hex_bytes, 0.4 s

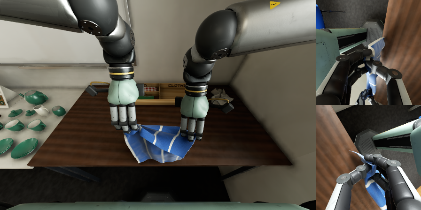R 116 331 180, 5 92 -38, -38 -33 -86, 0, tips 0 -2 143, 23 0 143, 0 14 148, -23 1 144. L -90 283 184, 1 93 -38, 0 38 93, 0, tips 0 4 142, 23 -1 143, 0 -14 148, -23 -3 145. Base. Head 0 46. Camera 616, 0 72 70, 100 0 0

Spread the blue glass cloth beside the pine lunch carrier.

800800800800800800FFF800800800800800800800800800800800800800800800800800800FFF800800800800800800800800800800800800800800800800800
